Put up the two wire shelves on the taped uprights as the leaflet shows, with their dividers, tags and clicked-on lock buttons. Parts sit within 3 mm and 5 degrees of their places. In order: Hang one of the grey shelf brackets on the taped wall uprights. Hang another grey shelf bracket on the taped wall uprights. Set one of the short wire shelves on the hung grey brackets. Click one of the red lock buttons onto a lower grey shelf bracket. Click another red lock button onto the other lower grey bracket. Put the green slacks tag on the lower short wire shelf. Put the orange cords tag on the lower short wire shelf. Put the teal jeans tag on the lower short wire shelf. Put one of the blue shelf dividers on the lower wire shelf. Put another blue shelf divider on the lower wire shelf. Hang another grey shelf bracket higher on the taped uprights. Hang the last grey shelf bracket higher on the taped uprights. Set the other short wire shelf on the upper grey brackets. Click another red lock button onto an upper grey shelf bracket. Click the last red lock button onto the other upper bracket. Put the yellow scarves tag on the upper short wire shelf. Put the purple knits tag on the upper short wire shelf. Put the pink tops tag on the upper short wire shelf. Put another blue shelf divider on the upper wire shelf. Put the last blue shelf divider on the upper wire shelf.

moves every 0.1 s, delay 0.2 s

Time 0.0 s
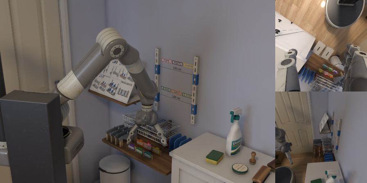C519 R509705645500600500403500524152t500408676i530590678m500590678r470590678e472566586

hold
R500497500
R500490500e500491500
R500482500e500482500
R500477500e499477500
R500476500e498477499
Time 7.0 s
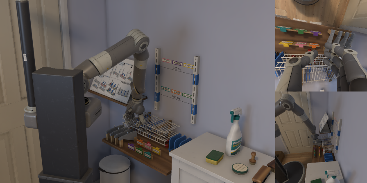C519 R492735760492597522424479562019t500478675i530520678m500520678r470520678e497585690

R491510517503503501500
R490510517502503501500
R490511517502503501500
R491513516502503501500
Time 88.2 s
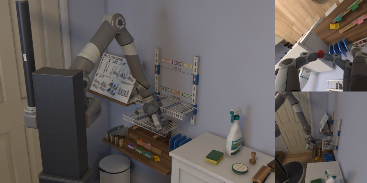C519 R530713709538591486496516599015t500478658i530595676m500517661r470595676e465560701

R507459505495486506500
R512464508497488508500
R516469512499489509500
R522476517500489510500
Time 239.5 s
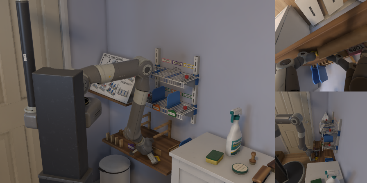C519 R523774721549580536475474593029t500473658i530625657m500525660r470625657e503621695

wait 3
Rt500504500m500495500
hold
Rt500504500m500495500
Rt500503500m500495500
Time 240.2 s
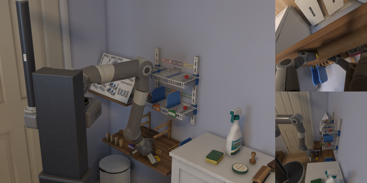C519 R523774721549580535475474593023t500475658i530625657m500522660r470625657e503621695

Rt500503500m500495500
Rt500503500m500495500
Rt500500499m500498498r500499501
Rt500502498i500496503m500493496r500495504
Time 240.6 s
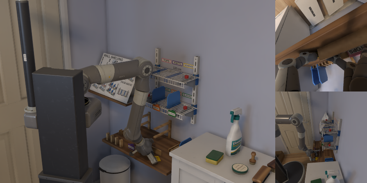C519 R523774721549580536475474593018t500478658i530625657m500518661r470625657e503621695

Rt500505497i500493506m500489494r500493506
Rt500506497i500493506m500489494r500492506
Rt500508497i500492506m500487494r500492506
Ri500492506r500492506
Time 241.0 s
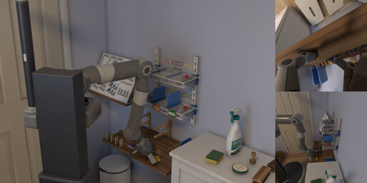C519 R523774721549580536475474593018t500477658i530619662m500518660r470618662e503621695

Ri500492506r500492505
Ri500492505r500492505
Ri500492505m500487493r500492505
Ri500493504r500492505
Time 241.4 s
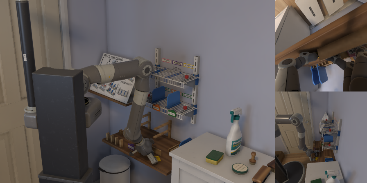C519 R523774721549580535475474593017t500478658i530609669m500518661r470608669e503621695

Ri500493504r500492505
Rr500492504
hold
Ri500497501
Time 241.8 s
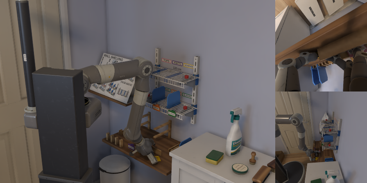C519 R523774721549580535475474593017t500478658i530601674m500518661r470599675e503621695

Rr500498501
Ri500497501
Ri500497501
R500498500
R501492499e501492498
R502485498e502484496
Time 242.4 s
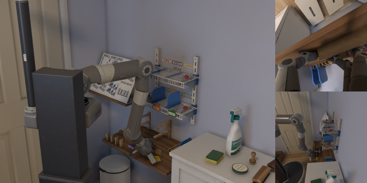C519 R523774721549580535475474593017t500478658i530596676m500518661r470595676e503621695

R503479497e502480494
R504478497e501477495
R503481497e500480496
R502486498e499486498
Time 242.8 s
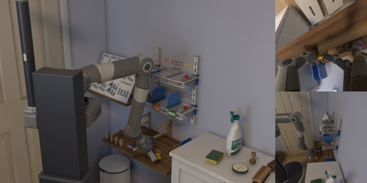C519 R524766719549580536475474593017t500477658i530595676m500517661r470595676e504613693

Re499493500
hold
hold
R501499501500502500500
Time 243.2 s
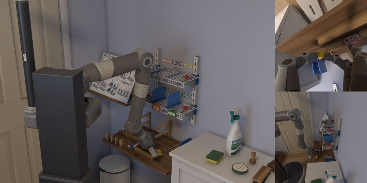C519 R525762719549580536475474593017t500477658i530595676m500517661r470595676e503609693

R501498502501505501500
R500497504502510502500
R499496505502514502500e498496502
R498495506503516502500e498496502
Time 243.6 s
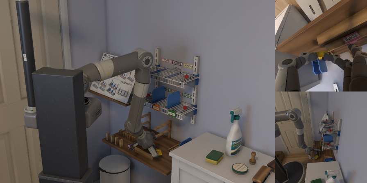C519 R525762719550580534480473594017t500477658i530595676m500517661r470595676e503608694

R498495505505517502500e496497505
R498495504506518501500e495499507
R497495504506517501500e497501504
R496496503507517500500e500503501
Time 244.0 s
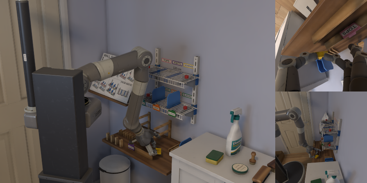C519 R525760721555580526505466594017t500477658i530595676m500517661r470595676e501607695

R496496501507517499500
R495497501508516499500
R495498501509515499500
R495498499510515498500
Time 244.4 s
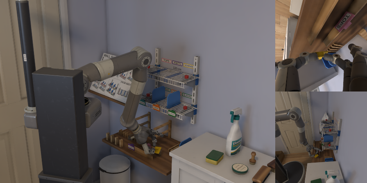C519 R523758722561577519529457585017t500477658i530595676m500517661r470595676e501609696

R495498499510515498500e504512497
R495499499511515498500
R495499498512514497500
R495499497512513497500
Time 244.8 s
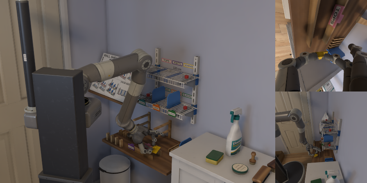C519 R521757722566573515546444569017t500477658i530595676m500517661r470595676e503614695

R495499497512513497500
R495499497513512497500
R495500496514512497500e505518494
R495500495514512497500
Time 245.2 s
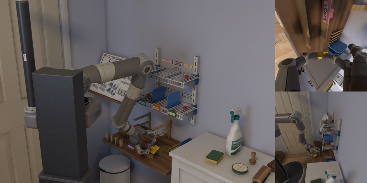C519 R519756721573567514555431546017t500477658i530595676m500517661r470595676e504620694

R496501494514511497500
R495501495514510497500
R495501495515511497500
R496501494515510498500e505519490
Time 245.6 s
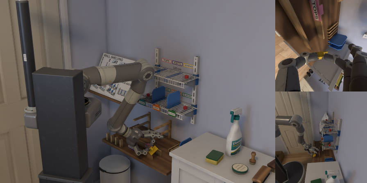C519 R517756719578561515558421520017t500477658i530595676m500517661r470595676e505627692

R497501493515509498500
R497501493516509498500
R497502494516509498500
R498502493516509498500
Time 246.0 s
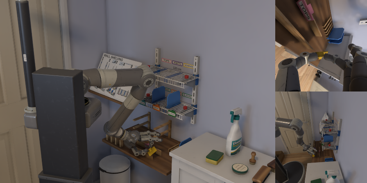C519 R515757716582555516556418493017t500477658i530595676m500517661r470595676e507635687

R498502493517508498500e504522484
R499502492517507498500e505521481
R499502492517507499500e504521481
R500503492517507499500e504520480
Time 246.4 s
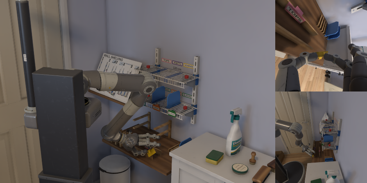C519 R514757713586548518551422465017t500477658i530595676m500517661r470595676e509644681

R501503492517506500500
R502503492517506501500
R503503492517506501500
R504503493517505502500
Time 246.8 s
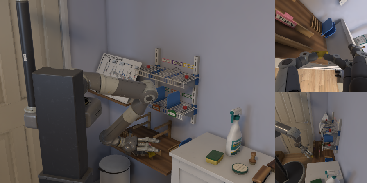C519 R515758710588543520546434441016t500478658i530595676m500517660r470595676e510652672

R505504493518505503500
R507504493518504504500
R509505493517504504500
R510506494516504505500
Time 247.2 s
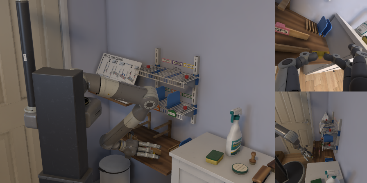C519 R517760707589540524542454421016t500478658i530595676m500517660r470595676e512655663

R511507495516504507500
R511509498515503507500
R510511499512502506500
R506512500508501504500
